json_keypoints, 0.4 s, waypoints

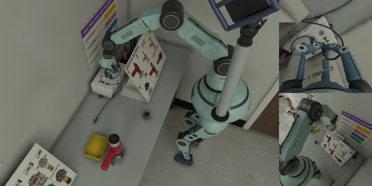R 603 175 184, 17 9 -98, 84 50 19, 6, tips 0 -17 145, 6 4 144, -7 4 145. Base. Camera 54 960 1276, 23 -54 -81, -92 -39 0
{"arm": {"points": [582.2, 164.2, 301.4, 592.3, 168.2, 181.2, 613.8, 181.1, 186.1], "thumb": [0.0, -17.0, 145.3], "index": [6.1, 3.9, 144.2], "middle": [-6.9, 4.4, 144.6]}, "base": [0.0, 0.0, 0.000]}

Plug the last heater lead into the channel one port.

{"arm": {"points": [581.6, 165.0, 296.0, 592.9, 169.7, 176.1, 612.2, 181.2, 180.6], "thumb": [0.0, -0.1, 136.3], "index": [-13.0, -7.0, 130.3], "middle": [12.4, -7.3, 129.8]}, "base": [0.0, 0.4, 0.000]}
